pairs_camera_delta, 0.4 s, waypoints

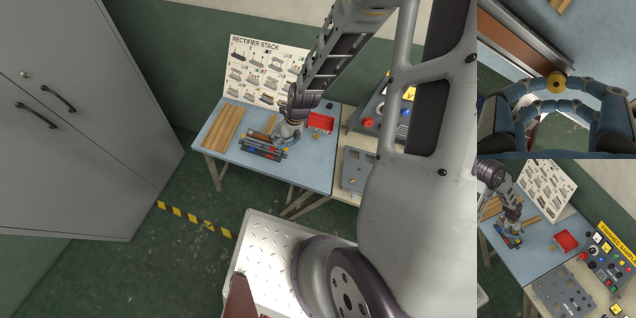R 190 -65 701, 0 48 88, 95 -28 16, 22, tips 18 -19 130, 18 19 131, -18 7 125, -18 -7 125. Camera 1502, 0 -48 -88

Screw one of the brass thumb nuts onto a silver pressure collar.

position x=-16 y=-3 z=+2 rotation rx=+0.0 ry=+25.2 rz=+45.7 grip=-15 thumb thumb_x=+0 thumb_y=+10 thumb_z=-5 index index_x=+0 index_y=-15 index_z=-7 middle middle_x=+0 middle_y=-1 middle_z=-1 ring ring_x=+0 ring_y=+1 ring_z=-1
